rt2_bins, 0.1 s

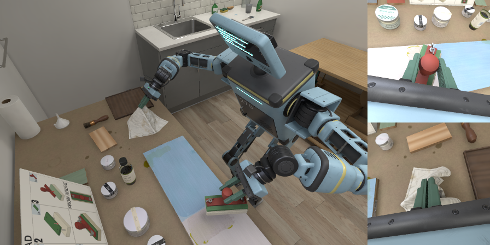R 593 -370 133, 74 1 -67, 1 -100 -1, 2. L 575 317 201, 71 -27 -65, -35 -94 1, 34. Base. Camera 853 553 845, -36 -64 -68, -85 53 -4

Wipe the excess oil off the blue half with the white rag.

0 126 138 142 128 129 131 254 128 128 128 128 128 128 255 128 128 128
